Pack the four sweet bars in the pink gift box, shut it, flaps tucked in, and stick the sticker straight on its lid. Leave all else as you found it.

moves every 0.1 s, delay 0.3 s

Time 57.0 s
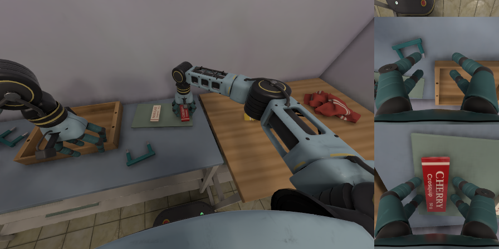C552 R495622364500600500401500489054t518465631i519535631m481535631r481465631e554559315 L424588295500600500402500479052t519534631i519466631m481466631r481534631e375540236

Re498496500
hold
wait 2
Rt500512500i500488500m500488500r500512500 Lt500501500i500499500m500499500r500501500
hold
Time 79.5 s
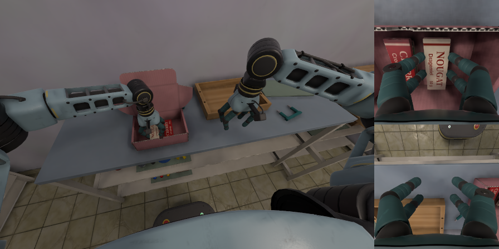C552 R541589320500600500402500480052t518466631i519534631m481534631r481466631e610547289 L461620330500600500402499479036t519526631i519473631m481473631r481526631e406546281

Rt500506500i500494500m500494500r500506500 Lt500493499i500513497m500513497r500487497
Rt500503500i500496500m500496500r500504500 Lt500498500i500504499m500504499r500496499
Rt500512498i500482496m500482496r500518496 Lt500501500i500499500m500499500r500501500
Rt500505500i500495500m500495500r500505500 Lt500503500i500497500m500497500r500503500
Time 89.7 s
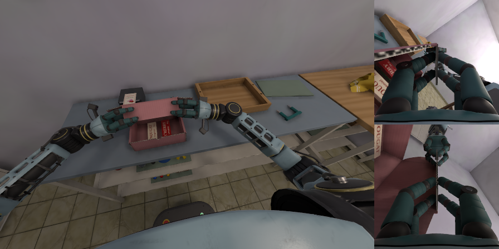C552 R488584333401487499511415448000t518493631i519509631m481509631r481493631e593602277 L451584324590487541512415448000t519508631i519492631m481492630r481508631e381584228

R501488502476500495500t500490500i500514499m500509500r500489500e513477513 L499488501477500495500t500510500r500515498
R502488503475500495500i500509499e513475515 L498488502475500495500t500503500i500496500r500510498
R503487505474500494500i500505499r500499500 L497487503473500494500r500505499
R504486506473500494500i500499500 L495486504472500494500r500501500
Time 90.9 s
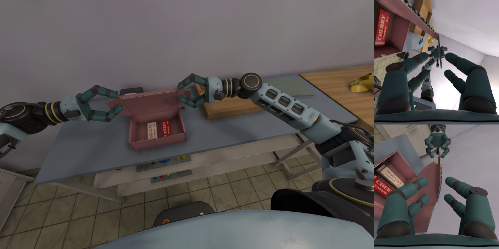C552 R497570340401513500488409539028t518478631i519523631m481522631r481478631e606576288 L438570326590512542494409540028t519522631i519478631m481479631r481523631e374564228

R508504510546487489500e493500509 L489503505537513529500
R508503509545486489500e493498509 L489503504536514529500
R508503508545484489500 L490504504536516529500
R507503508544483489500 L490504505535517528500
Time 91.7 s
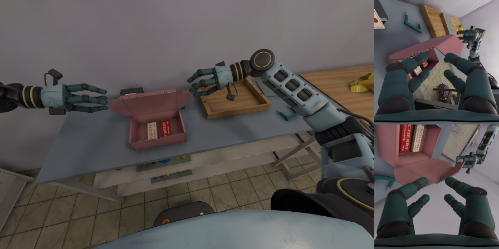C552 R506571347408540498468423445028t518478631i519522631m481522631r481478631e604572292 L428572329584540537553423464028t519522631i519478631m481479631r481522631e374563233

R508503508540476489500 L490503505532525526500e504500516
R507503508540475489500 L490504504531526526500e504499516
R507503508538473489500 L491503505530527526500e504497516
R506504508535473490500 L492504505528526524500e504498515
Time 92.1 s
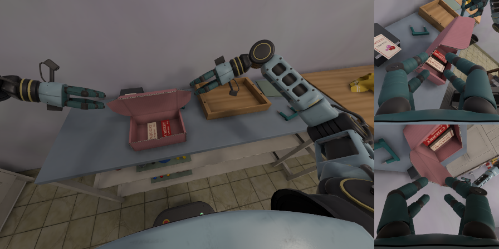C552 R509573351415552498480464409028t518478631i519522631m481522631r481478631e601572295 L424573331578552535557464426028t519522631i519478631m481479631r481522631e375564238

R499509506528478492500 L499508506522522519500e505502515
R491514504520484494500 L507514507515516514500
R483518501512491496500e490503506 L516518508508510508500
R479520500 L520520508
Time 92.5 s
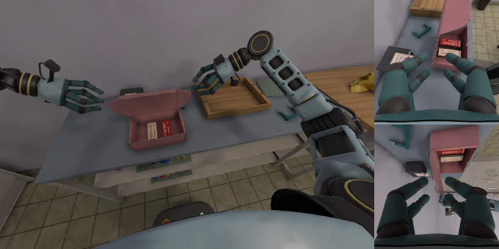C552 R511575354423563497510508401028t518478631i519522631m481522631r481478631e597571299 L420575333571563531534509406028t519522631i519478631m481479631r481522631e376563242

R478520499 L521520508
R480518498 L519518507
R487511498 L513511504
hold
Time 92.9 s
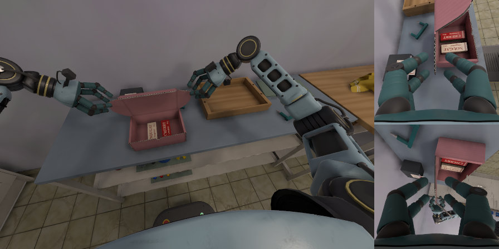C552 R505581355426567498522521405028t518478631i519522631m481522631r481478631e594571301 L425581336568567529521520404028t519522631i519478631m481479631r481522631e378565246

L502501499
hold
hold
hold
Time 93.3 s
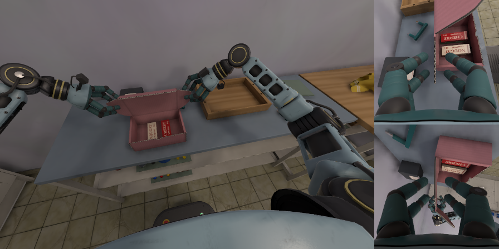C552 R501585354426567498521521405028t518478631i519522631m481522631r481478631e591573302 L429585338568567529521520404028t519522631i519478631m481479631r481522631e379567248

Rt500504500i500495500m500495500r500504500 Lt500496500i500504500m500505500r500495500
hold
Rt500504500i500495500m500495500 Lt500496500i500505500m500506500r500495500
Rt500504500i500494500m500495500r500504500 Lt500496500i500504500m500506500r500495500
Rt500504500i500495500m500495500r500504500 Lt500496500i500504500m500506500r500495500
Rt500504500i500495500m500495500 Lt500496500i500504500m500506500r500495500
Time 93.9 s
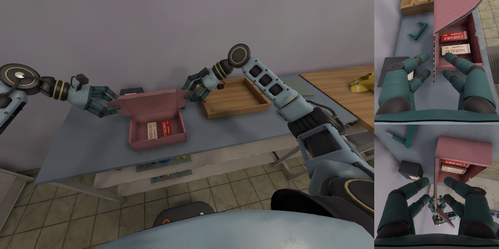C552 R501585354426567498521521405023t518481631i519519631m481520631r481481631e591574302 L429585338568567529521520404023t519520631i519480631m481481631r481519631e379567248

Rt500504500i500494500m500495500r500504500 Lt500496500i500504500m500506500r500495500
Rt500504500i500495500m500495500r500504500 Lt500496500i500504500m500506500r500495500
Rt500504500i500494500m500495500 L501499499t500496500i500504500m500501499r500495500
Rt500504501i500494500m500495500r500504501 Lt500496500i500499500r500495500
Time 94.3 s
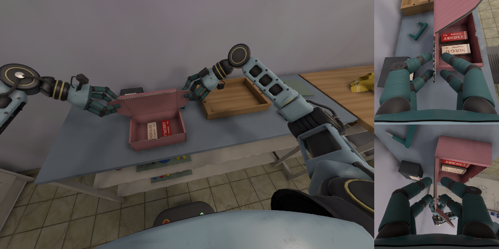C552 R501585354426567498521521405013t518485631i519514631m481514631r481485631e591574302 L429585338568567529521520404014t519515631i519485631m481488631r481514631e379567248

Rt500504500i500495500m500495500r500504500 Lt500496500r500495500
Rt500502500m500495500r500504500 Lt500496500i500498500m500499500r500495500
Rt500499500i500499500r500505500 Lt500496500r500499500
Rt500506498i500491496m500493497r500507497 Lr500499499
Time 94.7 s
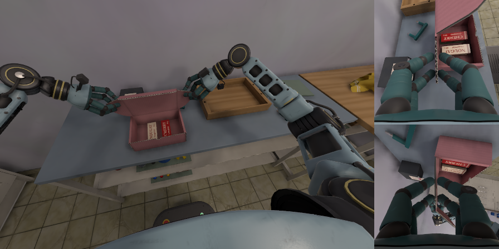C552 R501585354426567498521521405004t518489631i519509631m481510631r481488631e591574302 L429585338568567529521520404006t519511631i519488631m481491631r481509631e379567248

R500500499t500514494i500480489m500483490r500518491 Lt500497498i500508497m500508497r500491496
Rt500521489i500471481m500473482r500528482 Lt500490494i500519491m500520490r500480489
Rt500521488i500469478m500472480r500530480 Lt500483489i500529484m500530482r500471481
Ri500470479r500529481 Lm500529481r500472480
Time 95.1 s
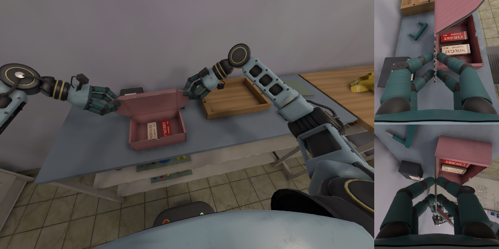C552 R501585354426567498521521405000t518490631i519507632m481506632r481490632e591574302 L429585338568567529521520404003t519506631i519486631m481489631r481507631e379567248

R500500497499503501500t500519489 L499499497501496500500m500529482r500472481
R498500493499510502500m500473481 L497499493500490498500t500485491i500525485
R497501489499518503500 L497500490500482496500
R497501486499526505500 L500501487501474495500
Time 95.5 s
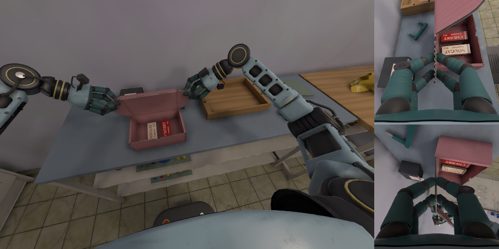C552 R501585354426567498521521405000t518493630i519505631m481505630r481492631e591574302 L429585338568567530521520404000t519504629i519491629m481491630r481504630e379567248

R498502484498532507500 L503502486501468494500
R498502484498535508500 L506503485502465493500
R497503484498535508500 L509503485502465492500
R496502484498535507500m500472481r500527483 L511503486502465492500
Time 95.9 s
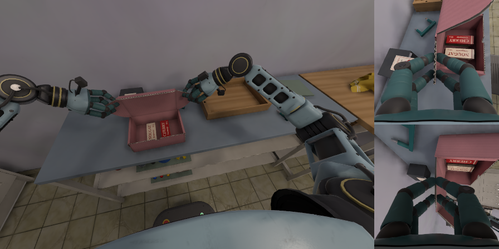C552 R500586352425564515498520402000t518492631i519505631m481505630r481492630e596574298 L429586336562564545543520412000t519504629i519491629m481491630r481504630e376566240

R494502485498535507500 L512503488501465492500
R492501487498536508500 L514503489501465492500
R490501488499536508500i500472481r500526483 L515503491502464492500
R489500490499537508500 L516502493502464492500
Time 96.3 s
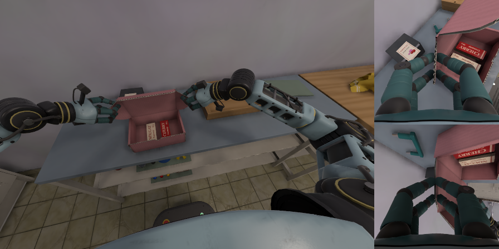C552 R499587347432559544457517411000t518491631i519504631m481506631r481493630e603575292 L431586333543559569577517438000t519505629i519492629m481491631r481503630e373561228

R488499491499537508500 L516502496503464492500
R487498492498537508500 L516501498503464492500
R487498493498537508500 L516501499502463492500
R486498494498537508500 L517501500502463492500e535530565
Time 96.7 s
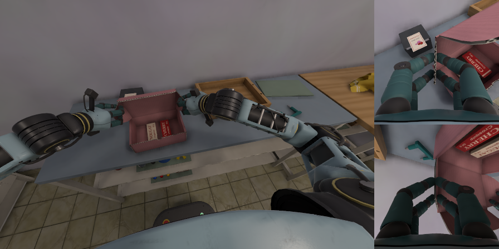C552 R496588344451554568423510436000t518491631i519504631m481506630r481493630e596582295 L435587330515555582596510475000t519504629i519492629m481491631r481503630e373564229

R487498494499533507500 L516501501502467493500e532507563
R489498495499527505500 L513500501502473495500e527490554
R493498496500519503500 L509500500501481497500e519488538
Le511492521
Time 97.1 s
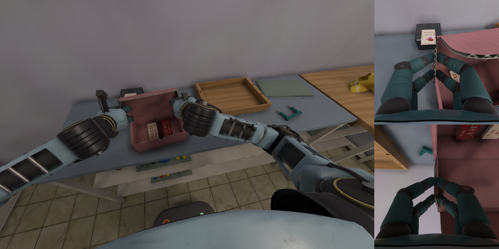C552 R492588342478553582403501474000t518491631i519504631m481506630r481493630e576591300 L440587330485552584598501517000t519505629i519492629m481491631r481503630e382577246

R499499498500504501500 L503500499t500485492m500530480r500473482
hold
hold
hold
